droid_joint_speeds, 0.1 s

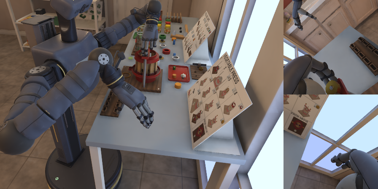R joints 98 61 -63 120 79 -98 55, 478 -248 203, 0 0 -100, 100 0 0, 96, tips 15 -12 123, 21 106 124, 4 106 125, -13 107 122, -28 104 102. L joints 123 69 -86 120 133 -78 -20, 353 193 232, 0 0 -100, -19 98 0, 20, tips 17 -29 124, 23 -64 125, 6 -64 125, -9 -40 60, -21 -40 55. Torso joints 579. Base. Camera 684 -750 689, -27 76 -59, 93 37 4

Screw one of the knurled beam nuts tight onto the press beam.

[0.00, -0.01, 0.00, 0.00, 0.00, -0.01, 0.01, 0.00, 0.000, 0.000, 0.000, 0.000, 0.000, 0.000, 0.000, 0.000, 0.000, 0.000, 0.000, 0.000, 0.000, 0.000, 0.000, -0.15, -0.11, 0.07, -0.17, 0.21, -0.18, -0.53, 0.94, 0.000, 0.000, 0.000, 0.000, 0.000, 0.000, 0.000, 0.000, 0.000, -0.004, -0.005, -0.016, 0.000, 0.000, 0.000, 0.000, 0.000, 0.000, 0.00]
